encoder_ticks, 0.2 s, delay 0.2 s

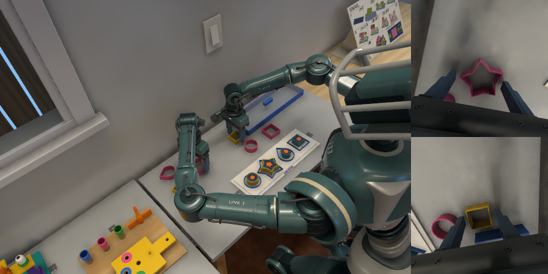R joints 101 0 -109 62 -71 79 -31, 527 30 30, -1 0 -100, 100 -2 -1, 58. L joints 84 41 -81 83 85 -95 -37, 532 234 31, 0 0 -100, -98 -20 0, 89. Torso joints 263. Base. Camera -140 649 963, 57 -40 -71, -66 -75 -10
3196,2047,805,2749,1244,2949,1695,58,3008,2515,1123,2993,3018,971,1631,89,263,0,0,2048

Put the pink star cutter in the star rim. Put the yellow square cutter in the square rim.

3189,2046,802,2749,1239,2942,1695,58,3007,2516,1110,2993,3019,985,1631,89,264,0,0,2048
